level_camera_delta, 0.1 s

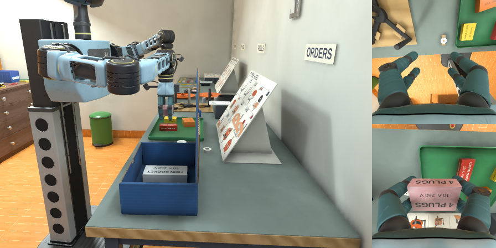R -78 277 1038, 0 100 1, 3 -1 100, 65, tips 19 -40 130, 19 41 131, -19 41 131, -19 -40 131. L -100 189 1395, 0 100 0, -13 0 -99, 59, tips 19 38 131, 19 -38 131, -19 -38 131, -19 38 131. Base. Camera 379, 0 29 96, 100 -1 0

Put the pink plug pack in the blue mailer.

R500484419499500501485t500508500i500487499m500487499r500512499 L500500500500500500501t500500500i500500500m500500500r500500500
